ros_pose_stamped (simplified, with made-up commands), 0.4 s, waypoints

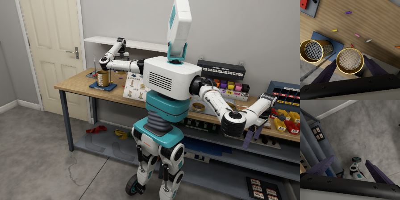R 130 -521 114, 0 0 -100, -99 13 0, 128. L 194 651 184, 1 1 -100, 84 -54 0, 105. Base. Camera -870 -610 750, 68 57 -46, 67 -74 7
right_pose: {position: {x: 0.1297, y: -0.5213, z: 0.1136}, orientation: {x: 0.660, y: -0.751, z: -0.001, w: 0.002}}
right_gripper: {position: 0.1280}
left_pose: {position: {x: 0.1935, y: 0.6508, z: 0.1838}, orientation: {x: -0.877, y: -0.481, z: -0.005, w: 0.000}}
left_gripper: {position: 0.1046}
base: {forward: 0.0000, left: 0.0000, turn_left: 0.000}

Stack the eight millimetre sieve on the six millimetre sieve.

right_pose: {position: {x: 0.1298, y: -0.5217, z: 0.1134}, orientation: {x: 0.660, y: -0.751, z: -0.001, w: 0.002}}
left_pose: {position: {x: 0.0851, y: 0.6438, z: 0.2017}, orientation: {x: -0.800, y: -0.599, z: 0.001, w: 0.001}}
left_gripper: {position: 0.0931}
base: {forward: 0.0000, left: -0.0001, turn_left: 0.000}
